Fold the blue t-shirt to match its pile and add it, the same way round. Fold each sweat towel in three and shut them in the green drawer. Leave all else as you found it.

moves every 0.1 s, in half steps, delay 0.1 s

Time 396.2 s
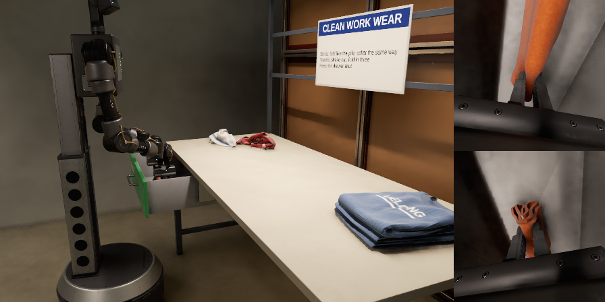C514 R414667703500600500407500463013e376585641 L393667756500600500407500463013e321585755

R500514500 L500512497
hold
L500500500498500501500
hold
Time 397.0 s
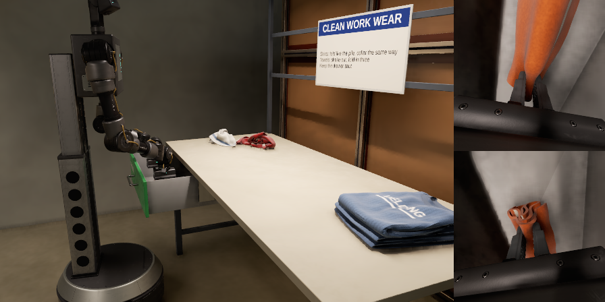C514 R413670703499600500407499464013e377585642 L393670756500600499407499463013e322585753

R492516496 L490516498501502502500
R492514496 L490516498
R493514498 L492514499
R495510497500500500500 L494510499
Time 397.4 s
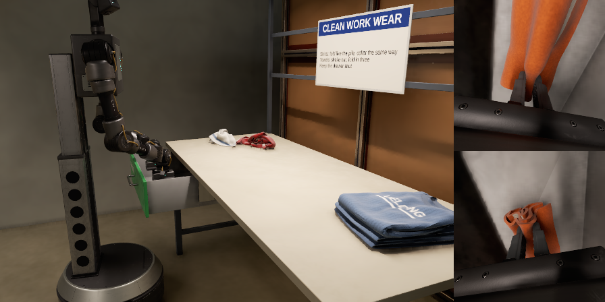C514 R412673702500600500407500463013e377585642 L391674755500600500407499464013e322585753

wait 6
L500502500
hold
hold
hold
hold
R499504498498500501510 L500502500500500500510
R499504498498500501507 L500502500500500500507
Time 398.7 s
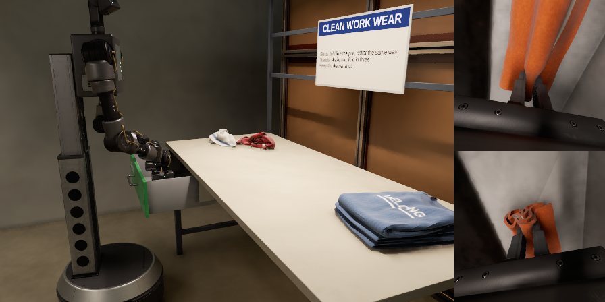C514 R411674702500600500407500464013e377585641 L390674755500600500407499464013e322584753

R500502500
L500502500
R500500500
hold
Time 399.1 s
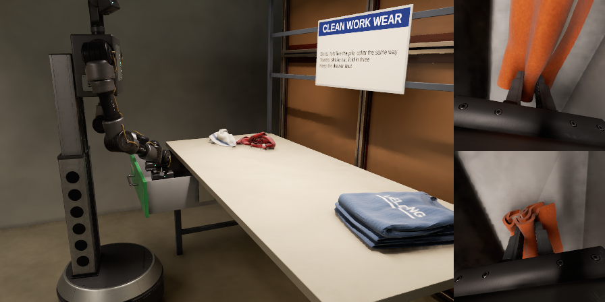C514 R411674702500600500407500464021e377585642 L390675755500600500407500464020e322584753

R499502498
hold
hold
R500502500
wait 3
R500504500
hold
R500502500
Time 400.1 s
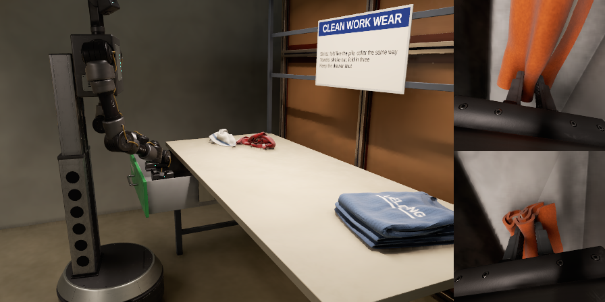C514 R411675702500600500407500464021e377585642 L390675755500600500407500464020e322584753

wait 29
R499504498
hold
R500502500
hold
hold
R499502498500500500505 L500500500500500500506
hold
